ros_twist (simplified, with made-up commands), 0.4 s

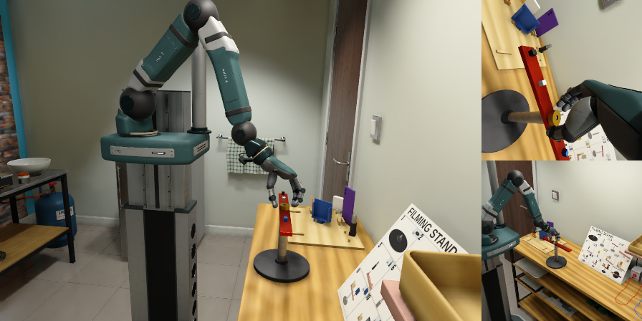R 168 493 206, 40 13 -91, -31 95 0, 43, tips 15 18 125, 24 75 125, 6 76 125. Base. Camera 1005 472 511, -97 -13 -21, -14 99 2

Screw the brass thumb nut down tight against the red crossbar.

twist: {linear: {x: -0.001, y: 0.000, z: -0.005}, angular: {x: 0.00, y: 0.00, z: 0.00}}
gripper: {position: 0.041}
thumb: {thumb_x: 0.002, thumb_y: 0.007, thumb_z: -0.001}
index: {index_x: 0.000, index_y: -0.004, index_z: -0.001}
middle: {middle_x: 0.000, middle_y: -0.005, middle_z: 0.000}
cmd_vel: {linear: {x: 0.000, y: 0.000}, angular: {z: 0.000}}
